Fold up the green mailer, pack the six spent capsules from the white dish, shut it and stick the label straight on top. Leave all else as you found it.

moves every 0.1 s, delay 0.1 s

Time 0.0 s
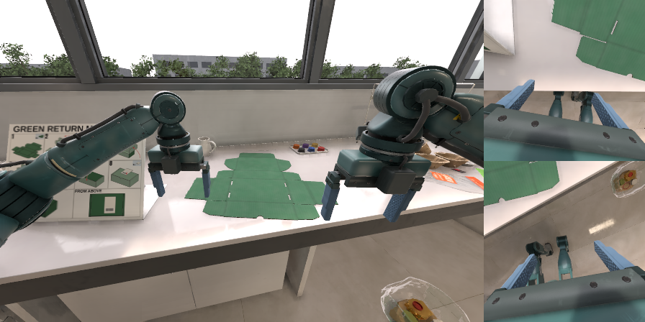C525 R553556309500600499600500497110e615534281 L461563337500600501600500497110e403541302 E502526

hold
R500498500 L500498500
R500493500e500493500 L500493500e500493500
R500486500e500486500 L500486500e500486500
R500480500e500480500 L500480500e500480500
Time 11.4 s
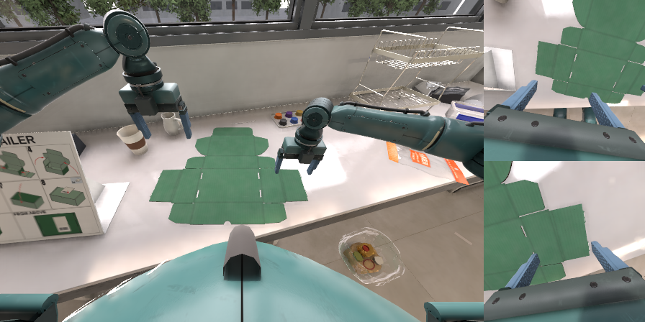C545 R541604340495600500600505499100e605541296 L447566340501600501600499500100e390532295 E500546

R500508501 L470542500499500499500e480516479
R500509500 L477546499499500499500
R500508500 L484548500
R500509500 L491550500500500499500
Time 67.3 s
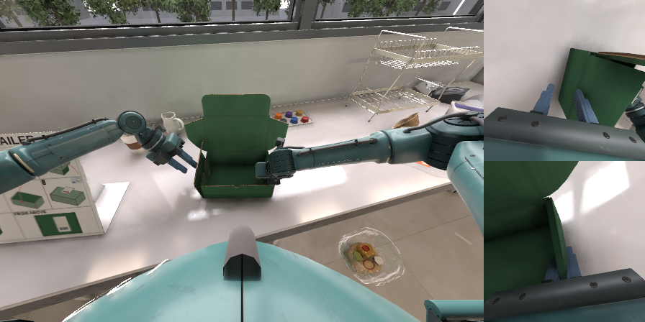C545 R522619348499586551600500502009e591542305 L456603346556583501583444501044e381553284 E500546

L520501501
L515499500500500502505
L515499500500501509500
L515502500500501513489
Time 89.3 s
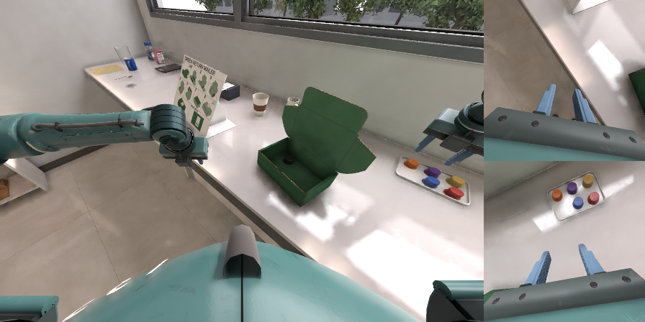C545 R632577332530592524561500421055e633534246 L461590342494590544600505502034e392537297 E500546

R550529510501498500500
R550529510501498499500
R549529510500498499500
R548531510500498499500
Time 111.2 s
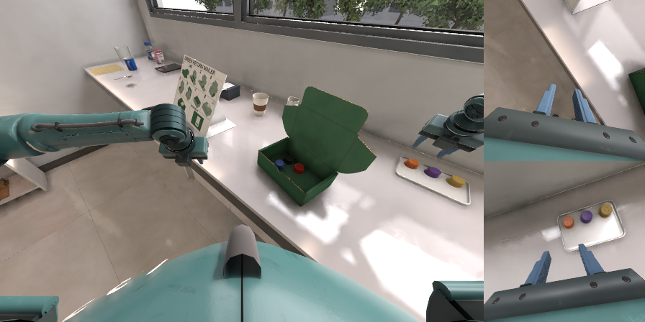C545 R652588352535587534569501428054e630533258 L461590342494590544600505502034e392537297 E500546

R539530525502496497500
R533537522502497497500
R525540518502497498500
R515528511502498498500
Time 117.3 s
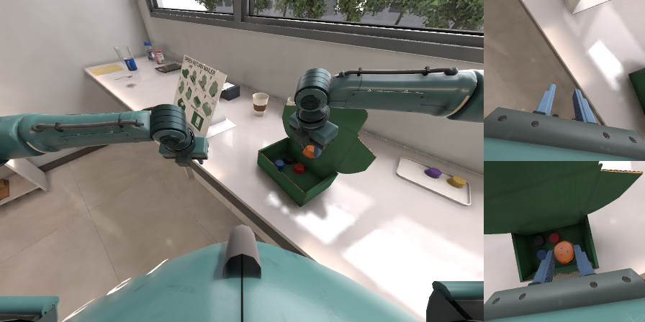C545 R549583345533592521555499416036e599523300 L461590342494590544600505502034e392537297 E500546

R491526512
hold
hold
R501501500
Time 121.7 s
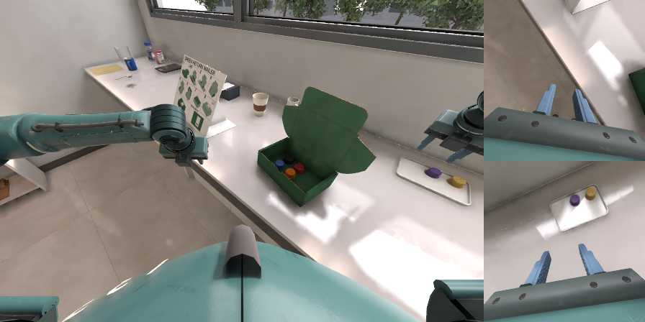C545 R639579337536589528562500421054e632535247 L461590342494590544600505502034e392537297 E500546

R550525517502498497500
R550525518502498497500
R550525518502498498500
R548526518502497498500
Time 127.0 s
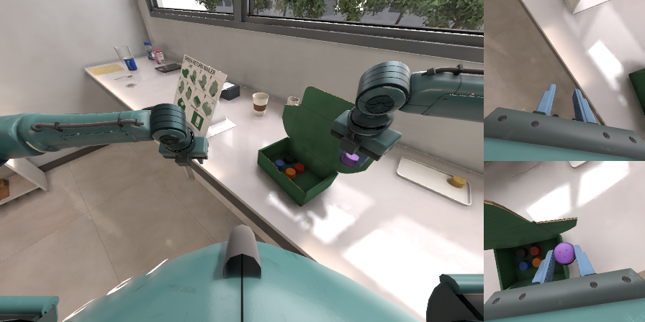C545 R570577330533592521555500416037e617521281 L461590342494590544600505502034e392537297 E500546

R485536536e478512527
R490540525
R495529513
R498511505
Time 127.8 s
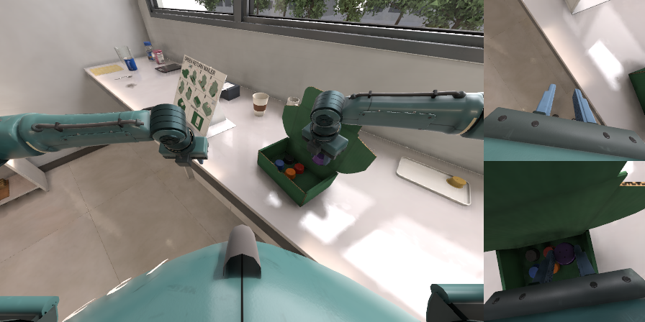C545 R563594346532592522555500417037e607527294 L461590342494590544600505502034e392537297 E500546

R501542501
R501549501e494520507
R500544500e494516506
R500535500
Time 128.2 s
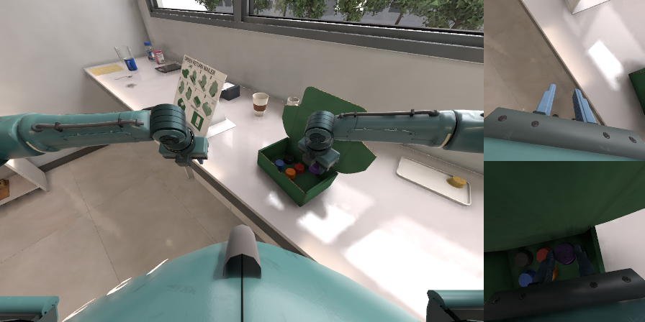C545 R563608346532592521555500416037e606533296 L461590342494590544600505502034e392537297 E500546

R500526500
R501514500
R500505500500500500511
hold
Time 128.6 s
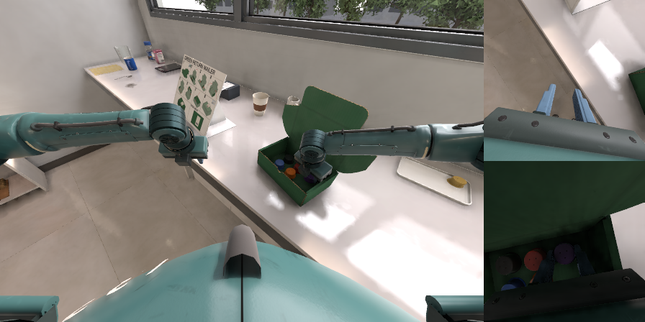C545 R563619346532592522555500416037e604538297 L461589342494590544600505502034e392537297 E500546

hold
hold
R500496499
R500477500
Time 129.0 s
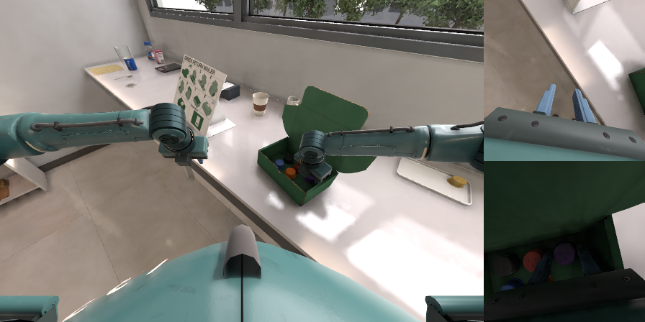C545 R563619346532592521555500416048e604538297 L461589342494590544600505502034e392537297 E500546

R500456500
R500445498e508475492
R501445495e509473490
R505447489e510474487
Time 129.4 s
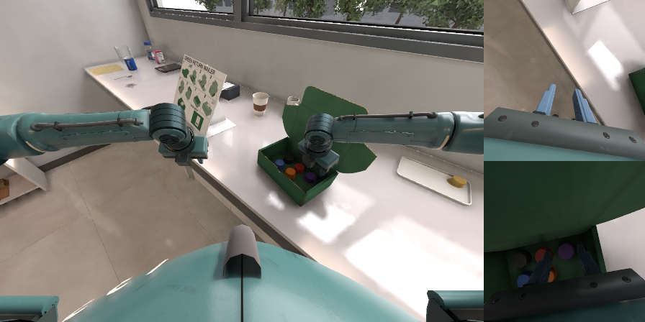C545 R563604346532592522555500417048e607531295 L461590342494590544600505502034e392537297 E500546

R508451481500500500506
R512458471
R515464462
R518470457
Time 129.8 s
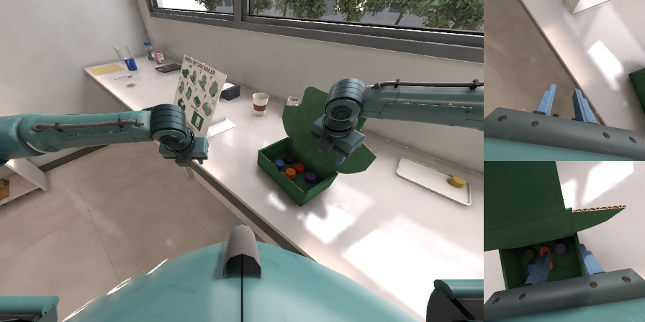C545 R567583338532592522555501417054e613523287 L461590342494590544600505502034e392537297 E500546

R520475455
R527478459
R535480467
R543485484
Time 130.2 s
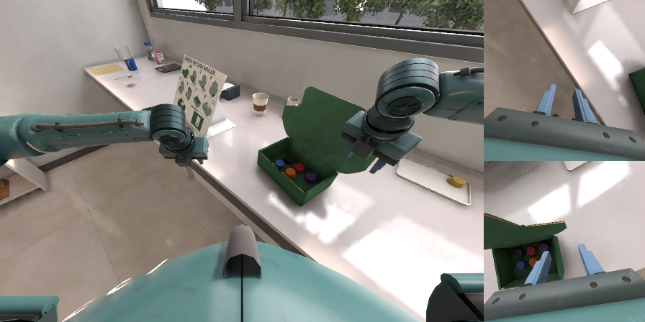C545 R576571321532592523555501417054e624522271 L461590342495590544600505502034e392537297 E500546

R549491501
R552496515
R551500522500500499500
R551503523501499498500
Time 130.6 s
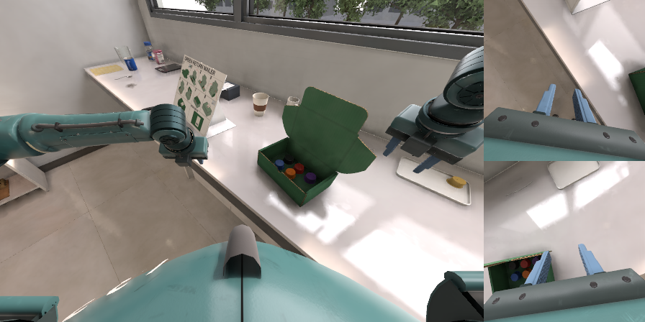C545 R595567319532592522555501417054e631529255 L461590342494590544600505502034e392537297 E500546

R552507521502499497500
R553511518502499497500
R554514515502500497500
R553517512502500497500
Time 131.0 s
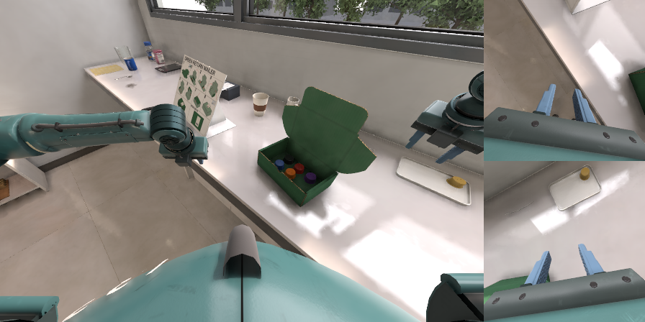C545 R617569328534591524556500417054e632532248 L461590342494590544600505502034e392537297 E500546

R552519509502499496500
R552521508502499496500
R553521507503499497500
R552521507503499497500
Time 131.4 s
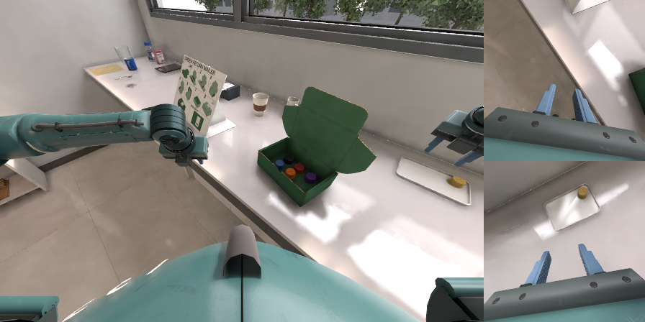C545 R639577332538589526557500418054e633535244 L461590342494590544600505502034e392537297 E500546

R553522507502499497500
R553522508502499497500
R552521508502499497500
R552521507502499497500
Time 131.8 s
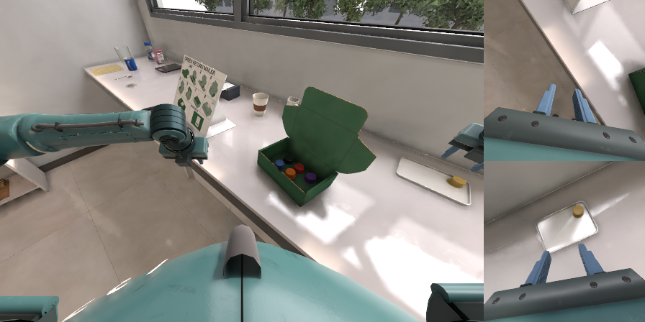C545 R662586335540587529558500419054e633536243 L461590342494590544600505502034e392537297 E500546

R551522507502499497500
R550524508502499497500
R548528509503499497500
R540535511503500496500
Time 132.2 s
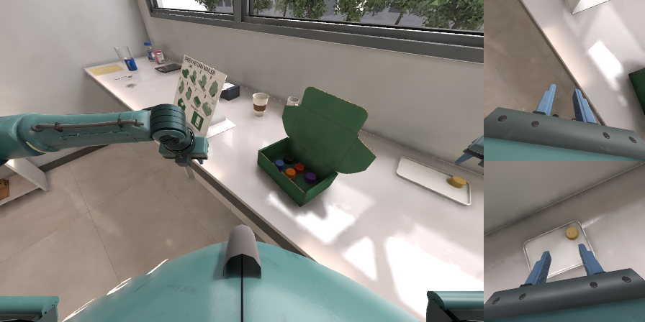C545 R683595338543585531559500419054e632537251 L461590342494590544600505502034e392537297 E500546

R530538511502500496500e488508541
R516526508e489505529
R507507505
hold
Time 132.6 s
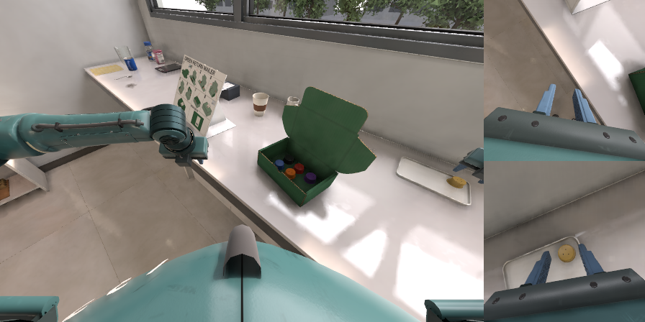C545 R696609341546582534560500420054e628540265 L461590342494590544600505502034e392537297 E500546

hold
R500512500
R501522500
R501524501
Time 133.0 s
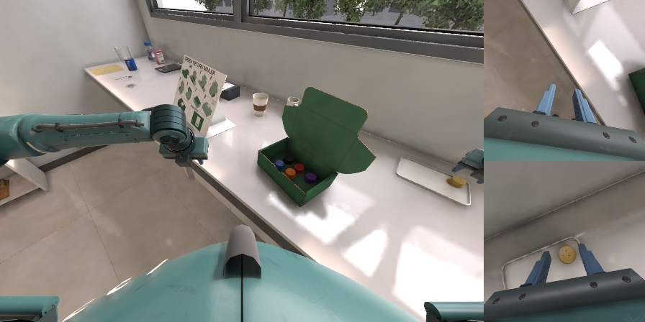C545 R696611341546582534560500420054e627541266 L461590342494590544600505502034e392537297 E500546

R500520501
R499511500
R500504500
R500503500500500500474
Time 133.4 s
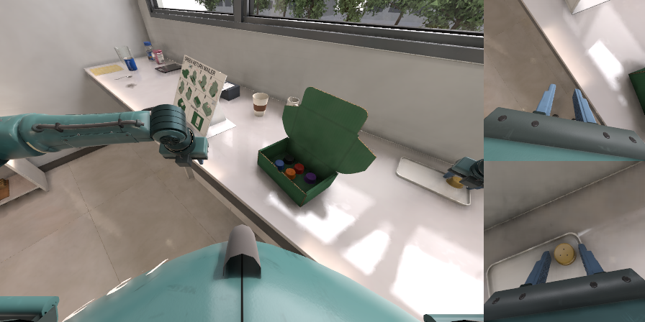C545 R697619342546582534560500420054e625546270 L461590342495590544600505502034e392537297 E500546

hold
hold
hold
hold
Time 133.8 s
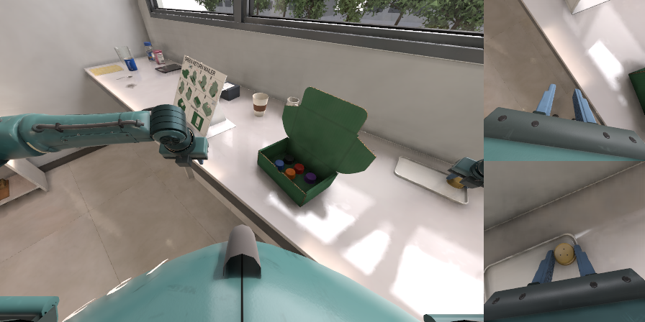C545 R697619341547582534559499420037e625546270 L461590342494590544600505502034e392537297 E500546

hold
R497491501
R494470501
R486456497500500501500
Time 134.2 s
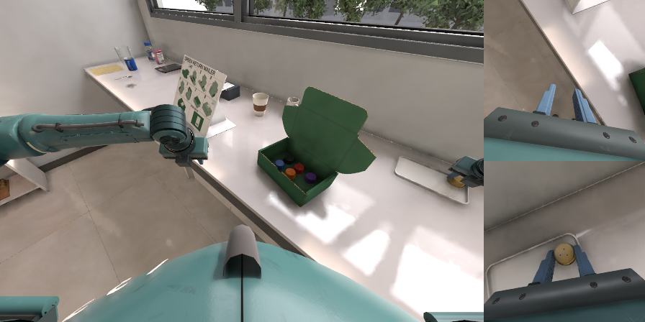C545 R696616341546582534560500420036e626545269 L461590342494590544600505502034e392537297 E500546

R471457494
R460466493499500502500
R453472493498501503500
R450476493498501503500
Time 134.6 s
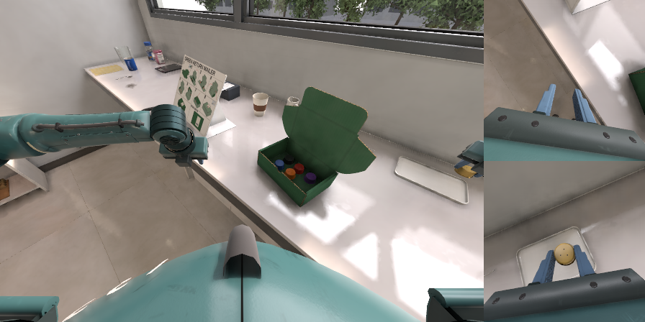C545 R683599339545583534560500420036e631536254 L461590342494590544600505502034e392537297 E500546

R449477492498501503500
R450478492497501503500
R450478492497501504500
R449478493497501504500
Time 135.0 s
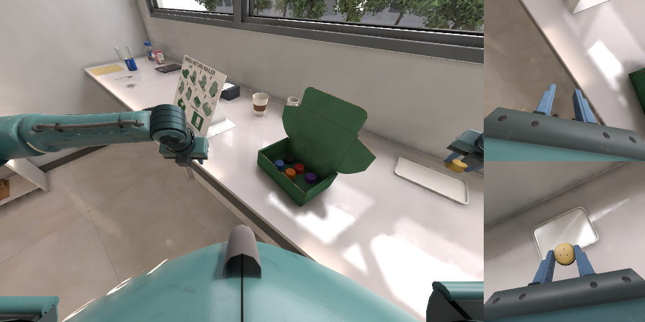C545 R662589336542585530558500419036e633536245 L461590342494590544600505502034e392537297 E500546

R448478492498501503500
R449478492497501503500
R450478492497501504500
R449478492497500504500
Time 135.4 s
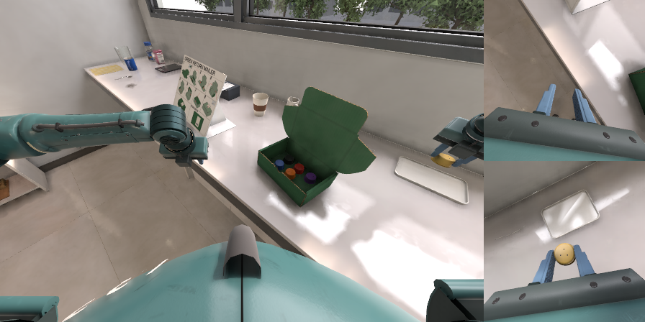C545 R641579333539588527557500418036e633536243 L461590342494590544600505502034e392537297 E500546

R448479491497500503500
R448481489497501503500
R447484487497501504500
R448488484
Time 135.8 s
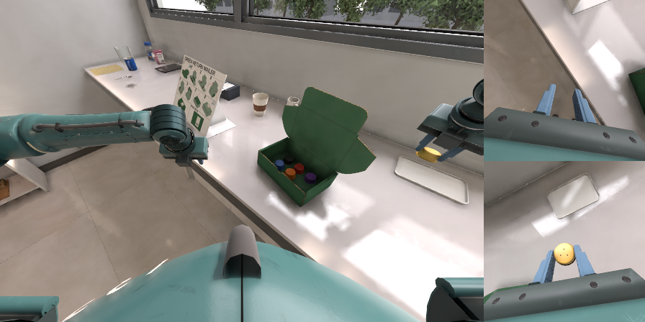C545 R619570328535590524556500417036e632534247 L461590342494590544600505502034e392537297 E500546

R448492481498501503500e496486512
R449496478e496482512
R449498476e495484515
R448503479
